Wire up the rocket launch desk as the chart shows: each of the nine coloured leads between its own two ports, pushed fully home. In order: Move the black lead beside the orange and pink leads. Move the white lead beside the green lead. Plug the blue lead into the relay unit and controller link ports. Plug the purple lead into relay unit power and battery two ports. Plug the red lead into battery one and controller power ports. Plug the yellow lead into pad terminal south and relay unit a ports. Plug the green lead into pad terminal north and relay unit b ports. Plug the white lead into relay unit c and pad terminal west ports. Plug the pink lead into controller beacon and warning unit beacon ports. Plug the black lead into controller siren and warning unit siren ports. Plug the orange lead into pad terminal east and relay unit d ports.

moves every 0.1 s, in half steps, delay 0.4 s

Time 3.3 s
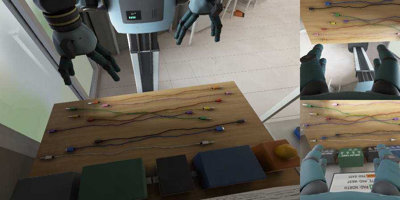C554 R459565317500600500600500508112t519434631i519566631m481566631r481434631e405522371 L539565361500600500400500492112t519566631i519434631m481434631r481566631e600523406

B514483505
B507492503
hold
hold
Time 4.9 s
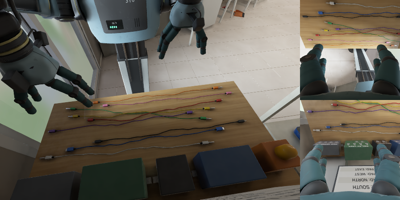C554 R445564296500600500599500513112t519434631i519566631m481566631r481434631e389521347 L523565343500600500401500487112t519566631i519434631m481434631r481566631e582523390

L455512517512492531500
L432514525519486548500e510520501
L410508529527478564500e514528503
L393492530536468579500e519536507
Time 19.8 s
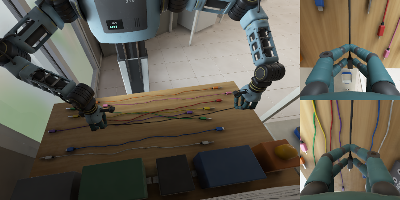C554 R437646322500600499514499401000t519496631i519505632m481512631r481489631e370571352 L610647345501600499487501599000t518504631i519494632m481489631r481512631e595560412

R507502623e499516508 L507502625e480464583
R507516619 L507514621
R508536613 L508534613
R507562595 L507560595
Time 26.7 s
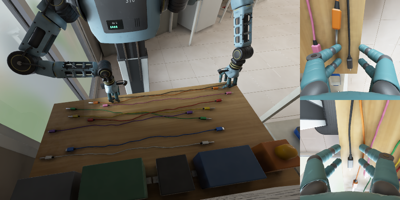C554 R442664373499600500514500401038t519473631i519527631m481528631r481472631e370586360 L615664397501600500486500599037t518526631i519473631m481472631r481528631e593548439

R486446479 L476444474
R466432449500502500500 L458430445
R446430422 L440428415500502500500
R429442400 L430440392
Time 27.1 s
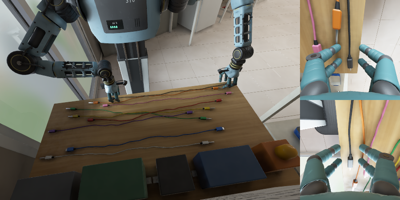C554 R442663373499600500514500401038t519473631i519527631m481527631r481472631e370586360 L614663397500600500486500599038t518527631i519473631m481473631r481527631e593548439

R420456390500502500500 L423456380
R416470385 L421470376500502502500
R416478383500504500500 L421476374
R416482383 L421482374500504500500
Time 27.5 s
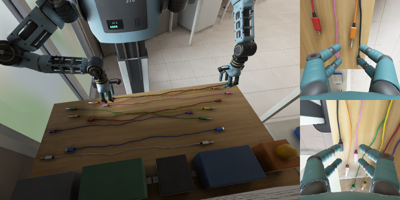C554 R435651363500600500513500401038t519473631i519527631m481527631r481473631e363577361 L607651386501600500487500599038t518527631i519473631m481473631r481527631e592545442

R414486383 L419486374
R412490383498502500500 L417490373
R414492383498504500500e503484492 L419492374498502500500e489538383
R414496383 L419496374498502502500e477534378
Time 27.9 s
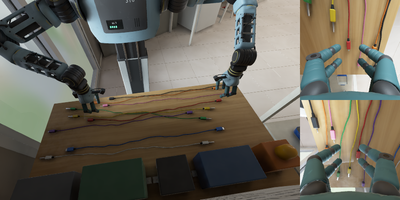C554 R422646345500600500512500401038t519473631i519527631m481527631r481473631e354566368 L594646366500600500488500599038t518527631i519473631m481473631r481527631e595551431

R414500383 L421498374498504500500
R416510385498502502500 L421508376
R418520388498502502500 L423518378
R426534396 L426532386498502500500
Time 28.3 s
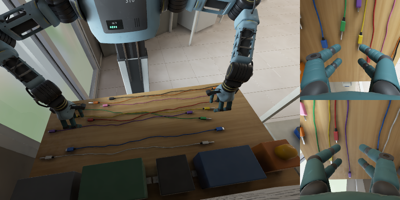C554 R405644321500600501510501401038t519473631i519527631m481527631r481473631e352563370 L578645340500600501489499599038t518527631i519473631m481473631r481527631e595560411

R434542411498502502500 L435542401
R451542434 L451542426
R469532458 L470534452
R485518481 L486520479
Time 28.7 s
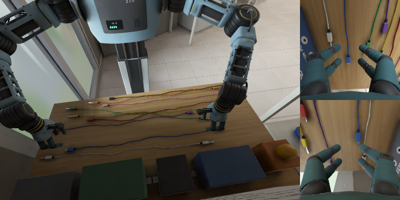C554 R392646302500600501509501400038t519473631i519527631m481527631r481473631e356563364 L565646319500600501491499600038t518527631i519473631m481473631r481527631e587566388

L496510496
L502502502
R502500504
hold
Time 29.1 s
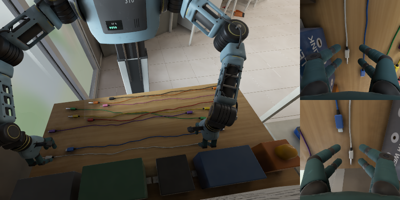C554 R381654287501600501508501400038t519473631i519527631m481527631r481473631e364568357 L555654303500600502491498600038t518527631i519473631m481473631r481527631e574572374

hold
hold
R504500502 L504500504
hold
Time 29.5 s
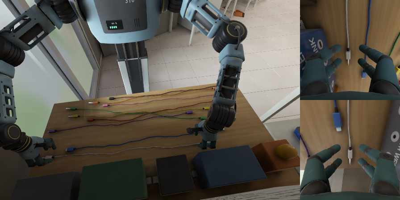C554 R381654287500600500508500400038t519473631i519527631m481527631r481473631e365569356 L555654303500600500491500600038t518527631i519473631m481473631r481527631e573573373

hold
hold
R502512502t500502500i500498500m500498500r500502500 L500512498498500500500t500498500i500502500m500502500r500498500
R502524502t500504500i500495500m500496500r500504500 L500526494t500496500i500505500m500505500r500495500
R502534502t500504500 L500534494t500496500
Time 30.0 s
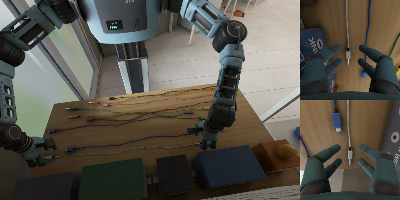C554 R381655287500600500508500400038t519473631i519527631m481527631r481473631e365569356 L555654303500600500491500600038t518527631i519473631m481473631r481527631e574573373

R500534502t500504500i500495500m500496500r500504500 L500536498t500496500i500505500m500505500r500495500
R500530504t500504500i500495500m500496500r500504500 L500532500500500500500t500496500i500505500m500505500r500495500
R502524504t500504500i500495500m500496500r500504500 L500526502t500496500i500504500m500505500r500495500
R500518504t500504500i500496500m500496500r500504500 L500520504t500496500i500504500m500505500r500495500
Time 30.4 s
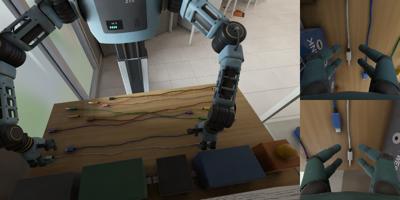C554 R381656287500600500508500400037t519473631i519526631m481527631r481473631e366570355 L555656303500600500491500600036t518526631i519473631m481473631r481526631e572574373

R500512502t500504500i500495500m500496500r500504500 L500512504t500496500i500504500m500505500r500495500
R502506502t500504500i500496500m500496500r500504500 L500506502t500496500i500504500m500505500r500495500
Rt500504500i500496500m500496500r500504500 Lt500496500i500504500m500505500r500495500
Rt500504500i500496500m500496500r500504500 Lt500496500i500504500m500505500r500495500
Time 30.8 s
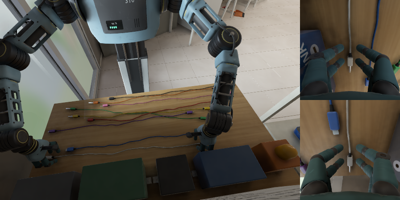C554 R381663287500600500508500400024t519479631i519520631m481521631r481478631e368573355 L555663302500600500491500600024t518520631i519480631m481480631r481520631e569577371

Rt500504500i500496500m500496500r500504500 Lt500496500i500504500m500505500r500495500
Rt500504500i500496500m500496500r500504500 Lt500496500i500504500m500499500r500501500
Rt500504500i500496500m500502500r500499500 Lt500496500i500504500
Rt500504500i500496500 Lt500496500i500504500m500499499r500501499
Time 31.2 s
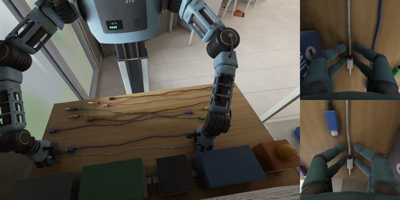C554 R381664287500600500508500400015t519484631i519515631m481517631r481483631e369574354 L555664302500600500491500600015t518516631i519484631m481485631r481514631e568578371

Rt500504500i500496500m500502500r500498500 Lt500496501i500502501
Rt500504500i500496500 Lt500496500i500499500
Rt500504500i500496500m500501500 Li500501500m500501500r500499500
Rt500505500i500495500 Lt500489494i500518491m500519492r500481492
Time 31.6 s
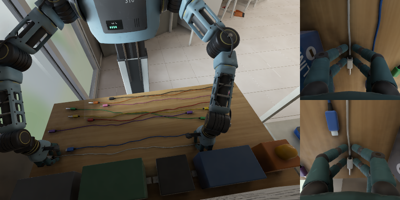C554 R381664287500600500508500400006t519489631i519511631m481514631r481486631e369574354 L555664302500600500491500600006t518511631i519489631m481486631r481514631e569578371

Rt500505500i500499500 Lt500480488i500532480m500532482r500468482
Rt500506499 Lt500475483i500538471m500539473r500462473
Rt500504499i500495498m500498500r500502500 Lm500537474r500463474
Rt500514492i500478488m500481492r500519492 Li500536472
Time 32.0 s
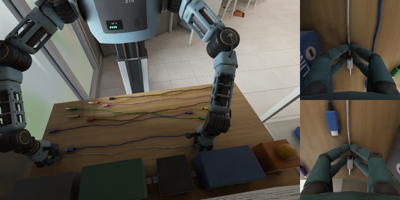C554 R381664287500600500508500400000t519492631i519508631m481516631r481484631e369574354 L555664302500600500491500600001t518507631i519490631m481485631r481515631e569578371

Rt500523485i500464476m500467482r500533482 Lt500478485i500535473
Rt500528480i500458467m500463475r500537475
hold
Rt500526482i500461469m500465476
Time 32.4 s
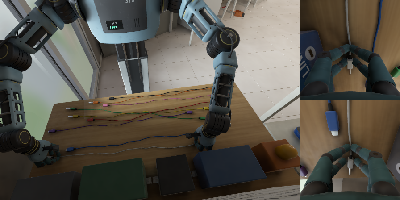C554 R381664287500600500508500400000t519494632i519509632m481517631r481484631e369574354 L555665302500600500491500600000t518504629i519494630m481488630r481512630e568578371

hold
hold
R499474508 L499474510e512482499
R497448516 L497446518
R493424534 L493420538
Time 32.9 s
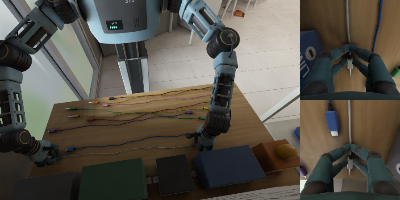C554 R381664287500600500508500400000t519497630i519506631m481512630r481489630e369574354 L555665302500600500491500600000t518503629i519494630m481488630r481512630e568578371

R488414555500498500500e438448546 L490414557
R484424577 L486424581
R481442595 L481444599
R478468607 L478468611502498500500
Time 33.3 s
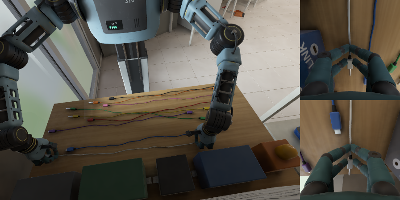C554 R381659288500600500508500400000t519497630i519506631m481512630r481489630e366572356 L555659303500600500491500600000t518503629i519494630m481488630r481512630e571575372

R476484612 L477486615
R475496616502500500500 L477496619
R475500616 L477500619
R475500616 L475500618
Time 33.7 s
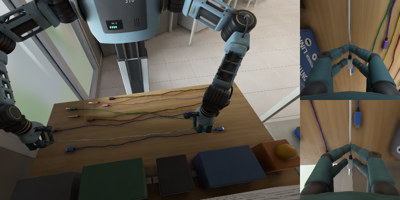C554 R378647302499600499509499400000t519497630i519506631m481512630r481489630e354563367 L552646318500600499491501600000t518503629i519494630m481488630r481512630e583568382

R477500617 L475502620
R475502616 L475502620
R477508615 L477508619
R478524609e494474574 L478524613
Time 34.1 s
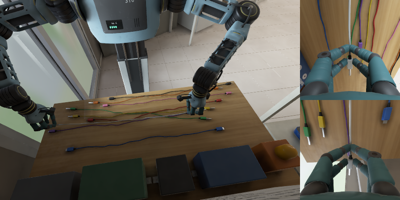C554 R374646323499600499509499400000t519497630i519506631m481512630r481489630e345558383 L547645338501600499491501600000t518503629i519494630m481488630r481512630e590566396

R479544599502498500500 L480544603502498500500
R484566579 L482566585e499510514
R488580559 L487580563
R493572538 L491574539
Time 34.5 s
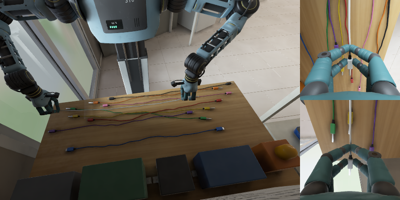C554 R370647343499600499509499400000t519497630i519506631m481512630r481489630e342551400 L543646359501600499491501600000t518503629i519494630m481488630r481512630e594564408

R494556522 L496558524
R497530510 L499532512
R500512506
L500502504
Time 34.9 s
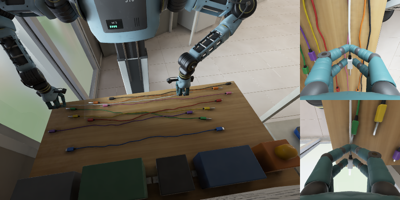C554 R367659357499600500510500401000t519497630i519506631m481512630r481489630e342549405 L540659374501600499490501599000t518503629i519494630m481488630r481512630e595565412

hold
hold
Rt500525483m500465477r500534477 Lt500479487m500536475
Rt500514490i500473481m500475486r500524486 Lt500489492i500524484m500526484r500474484
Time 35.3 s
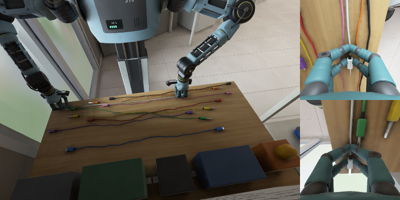C554 R366664358499600500510500401000t519497630i519506631m481512630r481489630e342551402 L540664376500600500490500599000t518503629i519494630m481488630r481512630e594568411

Rt500493499i500499496m500497498r500502498 Lt500509500i500499497m500503497r500497497
Rt500479501i500520500m500514501r500485501 Lt500521502i500480501m500485501r500515501
Rt500478501i500525500m500517501r500482501 Lt500523503i500477502m500482501r500518501
Rt500480501i500524501m500519501r500481501 Li500478503m500481501r500519501
Rt500491500i500512500m500509501r500491501 Lt500512501i500489501m500491500r500509500
Ri500504500m500503500r500497500 Lt500508500m500498500r500502500
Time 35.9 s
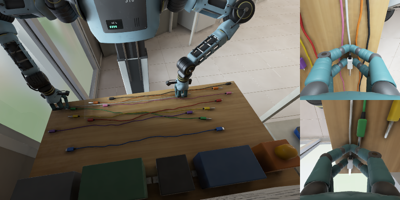C554 R366664358499600500510500401000t519494630i519506630m481513630r481488630e342551402 L540664376500600500490500599000t518506628i519495629m481488630r481512630e594568411

Rm500499500r500501500 Lt500507500
Ri500499500 L502500502
R502494502 L500496502
R504474498 L500478498t500501501
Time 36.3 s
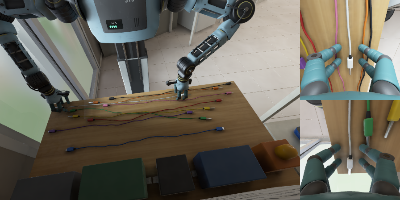C554 R366664358499600500510500401039t519473631i519527631m481528631r481472631e342551402 L540664376500600500490500599035t518525631i519474631m481471631r481529631e594568411

R509450491 L499454492t500497500
R517428465 L506432472t500496500
R525420438 L518420451
R531430408500498498500 L530428424502498500500t500498500
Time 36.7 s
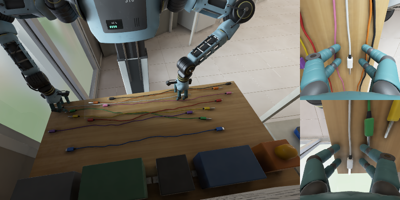C554 R366664358499600500510500401041t519471631i519529631m481529631r481471631e342551402 L540664376500600500490500599044t518533631i519472631m481471631r481529631e594568411

R536448388 L539444405
R537464382 L542464397500496500500
R534476390500498500500 L539476403
R527484414 L530484424
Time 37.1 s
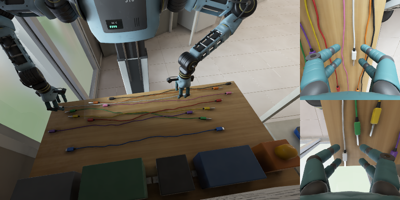C554 R369653353499600500510500400041t519471631i519529631m481529631r481471631e342549405 L541654371500600499490501599042t518530631i519472631m481471631r481529631e595564413

R521488439 L522488447e494500471
R513492467 L514494473e497494482
Le499496490
hold
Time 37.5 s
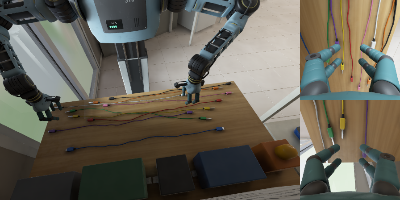C554 R375646332500600500511500401041t519471631i519529631m481529631r481471631e343554392 L548646354500600500488500599041t518529631i519472631m481471631r481529631e594563408

L500498502500500500500
hold
hold
B501501500
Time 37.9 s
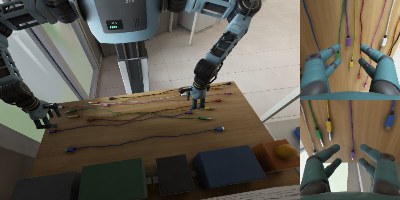C554 R377644324500600500512500401041t519471631i519529631m481529631r481471631e345557385 L550644346500600500488500599041t518529631i519472631m481471631r481529631e594563404

B507506500
B517515500
R504500498500500500500 B528525501
R510498495 B536533501
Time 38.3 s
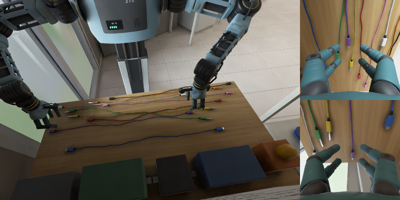C554 R378644324500600500512500401041t519471631i519529631m481529631r481471631e345557385 L550644346500600500488500599041t518529631i519472631m481471631r481529631e594563404

B539536501
B537534501
B530528501
R491500509 B520518500
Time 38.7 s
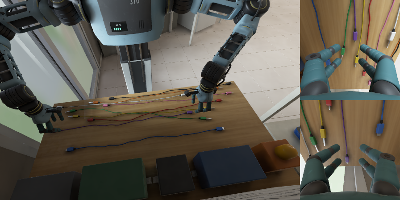C554 R386644317500600499512499401041t519471631i519529631m481529631r481471631e352557379 L559644339501600500488500599041t518529631i519472631m481471631r481529631e601563398

B509507500
hold
hold
hold
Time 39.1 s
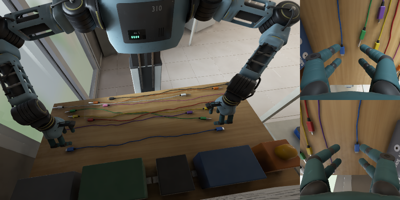C554 R404644302499600500512500401041t519471631i519529631m481529631r481471631e368557366 L576645325500600501487499599041t518529631i519472631m481471631r481529631e617563385

hold
hold
hold
hold
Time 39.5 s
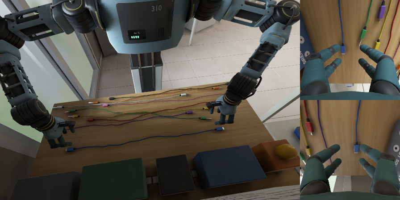C554 R402644303500600500512500401041t519471631i519529631m481529631r481471631e370557364 L575644326501600500487500599041t518529631i519472631m481471631r481529631e619562383

hold
R501522492 L501520490
R504542480 L506542476
R506554472 L506554470
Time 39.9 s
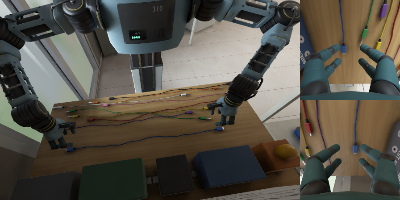C554 R403644302500600500512500401041t519471631i519529631m481529631r481471631e370557363 L576644325500600500487500599041t518529631i519472631m481471631r481529631e619563383

R506548474 L506550472
R503532486 L503532486
hold
hold
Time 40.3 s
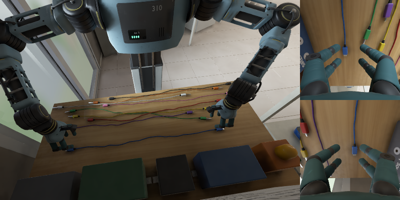C554 R403649300500600500512500401041t519471631i519529631m481529631r481471631e371559361 L577649322500600500487500599041t518529631i519472631m481471631r481529631e618564380

hold
hold
R502514500500498500500t500505500i500496500m500495500r500505500 L500516498t500495500i500505500m500505500r500495500
R502530500 L500530498498498500500
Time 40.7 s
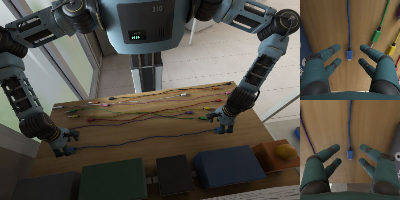C554 R404655297500600500512500401041t519471631i519529631m481529631r481471631e373562356 L577654320500600501487500599041t518529631i519472631m481471631r481529631e616567377

R500540502t500505500i500496500 L500540498t500495500i500505500r500495500
R500538502t500505500i500496500m500495500r500505500 L500538500t500495500i500505500m500505500r500495500
R500528502i500496500m500496500r500505500 L500530502t500499500i500501500m500501500r500499500
R500518502i500496500m500496500 L500518502t500493498i500511497m500511497r500489497
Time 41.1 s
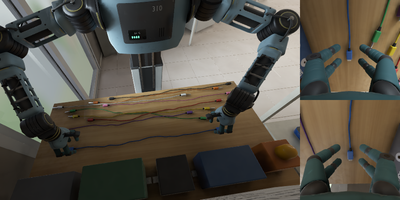C554 R404656297500600500513500401038t519473631i519527631m481527631r481473631e373562356 L577656319500600500487500599037t518527631i519473631m481473631r481527631e616567377

R499508508t500502499i500496499m500496499r500504499 L502510502t500498500i500502500m500502500r500498500
R499504514t500508498i500489497m500489497r500511497 Lt500493498i500511497m500510497r500490497
R499502518t500502500i500498500m500497500r500503500 L500502502t500502501i500498501m500498501r500502501
R499502518t500505499i500493498m500492498r500508498 L500502504t500502501i500497501
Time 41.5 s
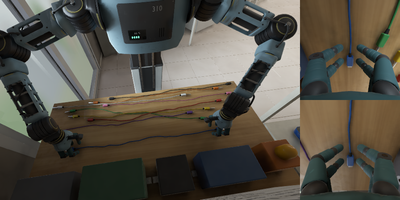C554 R404663297500600500513500401027t519479631i519523631m481522631r481479631e375565354 L577662319500600500487500599028t518522631i519478631m481478631r481522631e615570375

R499504512t500496502i500504502m500504502r500495502 L500504502m500496502r500504502
R500506506t500496501m500505502r500494502 L500504502
Rm500506502r500493502 L500504502
Rm500503501r500497501
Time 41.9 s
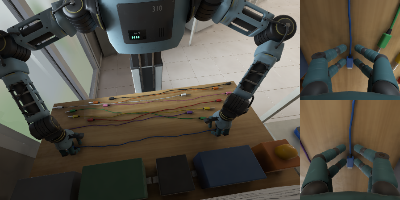C554 R404663298500600500513500401016t519484630i519516629m481516630r481484630e374565354 L577663319500600499486501599016t518517630i519485629m481484629r481516629e615571375

Rm500501500r500499500 L500500502
hold
hold
Rt500505500i500495500m500494500r500506500 Lt500495500i500505500m500506500r500494500
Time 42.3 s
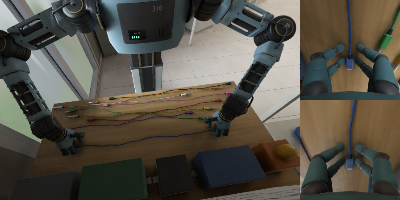C554 R404664300500600500513500401023t519480631i519519631m481520631r481480631e374565355 L577664319500600499486501599024t518520631i519480631m481480631r481520631e615571375

hold
Rt500505500i500495500 Lt500495500
R500500502t500505500i500495500m500494500r500506500 Lt500495500i500505500m500506500r500494500
Rt500505500i500495500m500499499r500501499 Lt500495500i500505500m500501499r500499499
Rt500505500i500495500m500499499r500501499 Lt500495500
Rt500505500i500495500 Lt500495500i500505500m500500499r500500499
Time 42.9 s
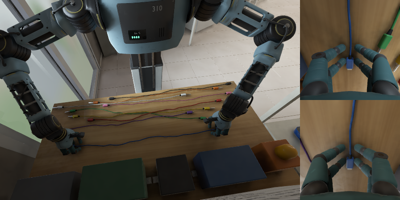C554 R404664300500600500513500401018t519483631i519517631m481517631r481483631e374565355 L577664319500600499486501599018t518517631i519483631m481483631r481517631e614571374

Rt500505500i500495500 Lt500495500i500505500
Rt500505500i500495500 Lt500495500
Rt500505500i500495500 Lt500495500i500505500
Rt500506500i500494500r500501500 Lt500494500i500505500
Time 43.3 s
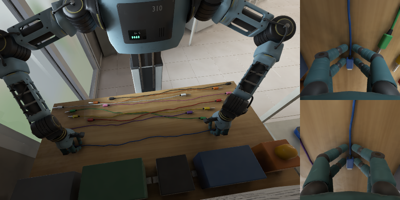C554 R404664300500600500513500401005t519489631i519511631m481516631r481484631e374565355 L577664319500600499486501599006t518510631i519488631m481484631r481516631e614571374

Rt500507499i500493499m500499500 Lt500493500i500506500
Ri500492499 Lt500493499i500507499
Rt500512494i500484492m500486495r500514495 Lt500494497i500507497m500503499r500497499
Rt500522487i500469480m500471485r500529485 Lt500483491i500523488m500520492r500480492
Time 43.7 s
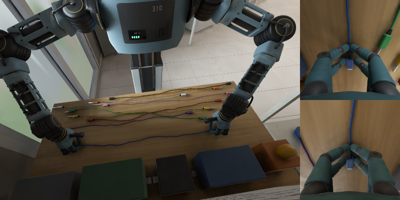C554 R404664300500600500513500401000t519493632i519508632m481516631r481484631e374565355 L577664319500600499487501599000t518507632i519491632m481483631r481516631e614571375

Rt500530479i500458466m500460473r500540473 Lt500474483i500536475m500534481r500466481
R500502502500500502500t500530479i500458466m500460473 Lt500469478i500542466m500540473r500460473
Ri500460467r500539473 Lt500470479
hold
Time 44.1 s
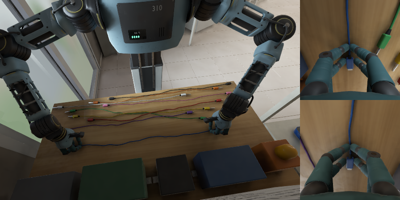C554 R404664300500600500513500401000t519494633i519507633m481515631r481485631e374565355 L577664319500600499487501599000t518506633i519492633m481484631r481516631e615571375

hold
hold
R506476502 L494478500
R518450501500498500500 L486454497502504500500
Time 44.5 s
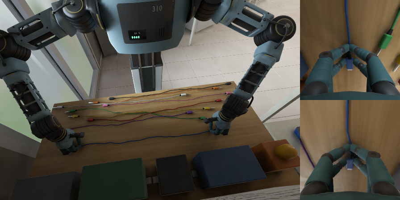C554 R404664300500600500513500401000t519496632i519506632m481514631r481487631e374565355 L577664319500600499486501599000t518503631i519493632m481486631r481513631e615571375

R544424495500484500500 L477434492500520500500
R569418493500466500500 L469432492500538500500
R591434491500448500500 L463444491500554500500e496484480
R603458494500436500500 L461460491502562500500e492488473
R603480496502430500500 L462474493502568500500e490490471
